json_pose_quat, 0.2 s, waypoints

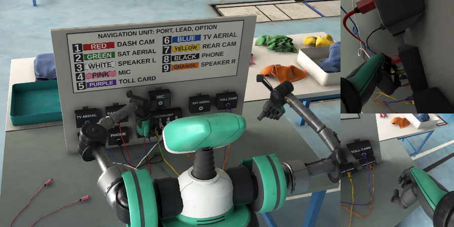R 455 -391 257, 12 40 -91, 62 -75 -25, 9, tips 18 30 106, 17 65 108, 7 43 74, -10 40 66, -22 39 59. L 652 11 128, 31 -76 -57, 9 -58 81, 0, tips 15 -37 105, 19 -57 108, 7 -46 63, -10 -43 56, -22 -42 51. Base. Camera -833 368 1272, 79 -23 -57, -25 -97 3
{"right": {"position": [0.455, -0.391, 0.257], "rotation": [0.177, -0.926, -0.310, -0.123], "gripper": 0.009, "thumb": [0.018, 0.030, 0.106], "index": [0.017, 0.065, 0.108], "middle": [0.007, 0.043, 0.074], "ring": [-0.010, 0.040, 0.066], "little": [-0.022, 0.039, 0.059]}, "left": {"position": [0.652, 0.011, 0.128], "rotation": [0.446, 0.879, 0.115, 0.120], "gripper": 0.000, "thumb": [0.015, -0.037, 0.105], "index": [0.019, -0.057, 0.108], "middle": [0.007, -0.046, 0.063], "ring": [-0.010, -0.043, 0.056], "little": [-0.022, -0.042, 0.051]}, "base": [0.000, 0.000, 0.000]}

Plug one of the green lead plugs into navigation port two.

{"right": {"position": [0.457, -0.392, 0.256], "rotation": [0.177, -0.926, -0.310, -0.122], "gripper": 0.010, "middle": [0.007, 0.044, 0.073], "ring": [-0.010, 0.040, 0.065], "little": [-0.021, 0.039, 0.060]}, "left": {"position": [0.661, 0.011, 0.131], "rotation": [0.447, 0.879, 0.111, 0.122], "thumb": [0.020, -0.055, 0.094], "index": [0.022, -0.039, 0.096], "ring": [-0.010, -0.043, 0.055], "little": [-0.021, -0.042, 0.051]}}
